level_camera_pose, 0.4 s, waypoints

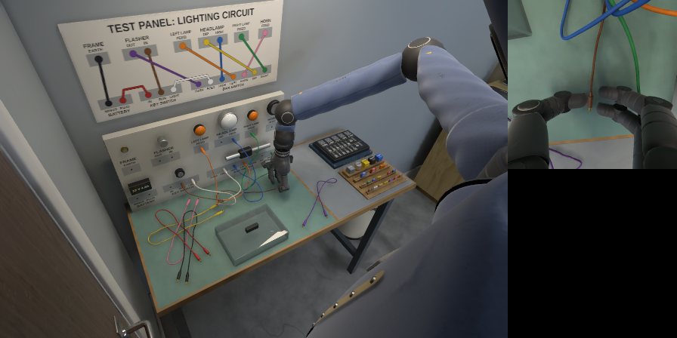R 127 889 867, -1 100 0, -32 -1 95, 14, tips 0 -19 158, 15 18 160, -15 18 160. Base. Camera 912, 2 68 74, 100 -3 0
R532722467499600500468499595014t500500500i500500500m500500500 B500500500

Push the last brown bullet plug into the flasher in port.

R533726466499600500468499595015
